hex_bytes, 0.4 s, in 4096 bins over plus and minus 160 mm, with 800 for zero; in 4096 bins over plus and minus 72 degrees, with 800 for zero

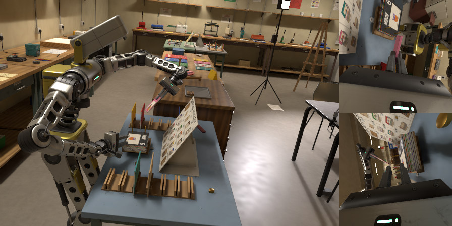R -155 635 1285, 56 11 83, 1 99 -13, 22. L -12 505 1581, -57 70 -44, -79 -61 6, 4. Base. Camera 742, 3 35 94, 100 -10 0

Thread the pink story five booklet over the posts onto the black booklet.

84251E9688A8698725CBAA75940AB860F9356B4FED800800800
